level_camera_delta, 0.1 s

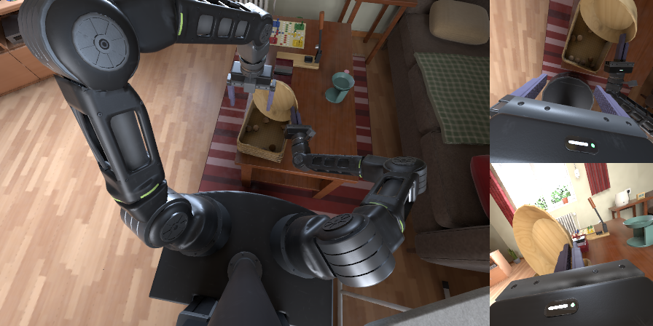R 227 773 592, -3 3 100, 99 12 3, 5. L 20 560 456, 0 100 0, 99 0 -17, 110. Camera 1439, 0 92 39, 100 0 0

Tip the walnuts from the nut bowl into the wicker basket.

R500499500501500501495 L500500500500500500500
